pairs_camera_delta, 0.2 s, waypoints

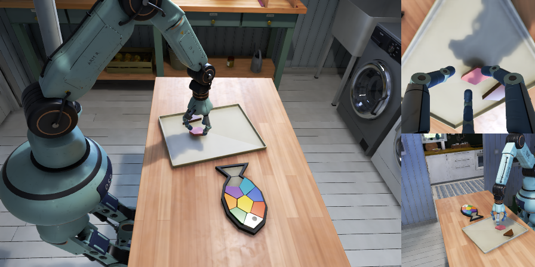R -3 -26 1107, -2 74 67, -53 -58 62, 57, tips 0 -36 147, 32 18 147, -31 18 147. Base. Camera 1604, 3 -73 -69

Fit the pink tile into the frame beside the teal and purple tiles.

position x=-16 y=-14 z=+19 rotation rx=+0.8 ry=-1.5 rz=-0.5 grip=+1 thumb thumb_x=+0 thumb_y=+0 thumb_z=+0 index index_x=+0 index_y=+0 index_z=+0 middle middle_x=+0 middle_y=+0 middle_z=+0 | base forward=+0 left=+0 turn_left=+0.0
